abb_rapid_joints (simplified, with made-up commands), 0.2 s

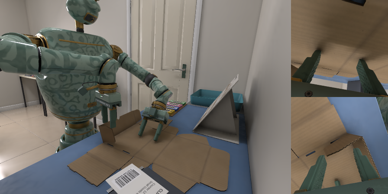R joints 95 36 -95 114 113 -101 33, 436 -123 98, -1 1 -100, -98 21 1, 50. L joints 64 24 -70 80 103 -65 -28, 537 1 18, 4 -66 -75, 100 5 0, 66. Torso joints 263. Base. Camera 841 -467 328, -55 80 -24, 82 57 2
T_ROB_R: MoveAbsJ [94.5,35.7,-95.2,114.2,113.4,-101.0,32.6], v10, fine, tool0;
T_ROB_R: g_MoveTo 49.9;
T_ROB_L: MoveAbsJ [64.1,24.4,-69.7,80.5,102.8,-65.1,-28.0], v10, fine, tool0;
T_ROB_L: g_MoveTo 66.0;
Set_torso [263.1];
Set_base [0.0,0.0,0.0];

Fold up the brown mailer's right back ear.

T_ROB_R: MoveAbsJ [95.2,35.5,-95.5,109.5,113.9,-99.8,37.6], v150, fine, tool0;
T_ROB_L: MoveAbsJ [63.5,23.7,-70.3,79.4,101.6,-64.6,-28.5], v40, fine, tool0;
T_ROB_L: g_MoveTo 66.3;
Set_base [0.0,0.1,0.0];
